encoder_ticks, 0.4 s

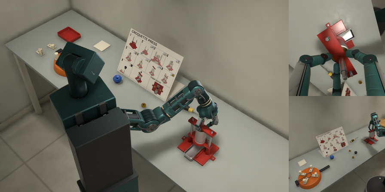R joints 100 52 73 -22 -93 -153, -57 -558 196, 0 4 -100, 71 71 3, 33, tips 0 -22 150, 29 17 153, -17 10 151. Torso joints 632. Base. Camera -815 217 1537, 59 -34 -73, -51 -86 -1
3181,2642,2882,1796,987,309,33,0,-22,150,29,17,153,-17,10,151,632,0,0,2048

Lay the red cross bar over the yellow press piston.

3180,2641,2884,1796,987,309,47,0,-35,152,30,17,152,-29,17,152,632,0,0,2048
